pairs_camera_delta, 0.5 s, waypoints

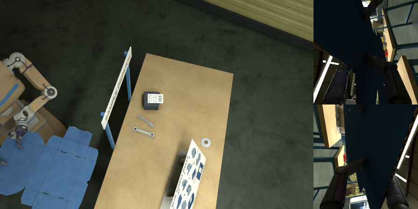R -855 339 1433, 96 13 -26, -15 -55 -82, 0, tips 0 -5 145, 0 7 146. L -794 253 1486, 31 76 -57, 16 55 82, 0, tips 0 6 145, 0 -7 146. Base. Camera 2525, 6 -45 -89

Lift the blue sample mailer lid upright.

R: position x=+4 y=+6 z=+1 rotation rx=+0.2 ry=+0.0 rz=+0.0 thumb thumb_x=+0 thumb_y=+23 thumb_z=-13 index index_x=+0 index_y=-41 index_z=-32 | L: position x=+5 y=+5 z=+1 rotation rx=+0.3 ry=+0.0 rz=-0.1 thumb thumb_x=+0 thumb_y=-24 thumb_z=-14 index index_x=+0 index_y=+41 index_z=-32 | base forward=-35 left=+8 turn_left=+0.0
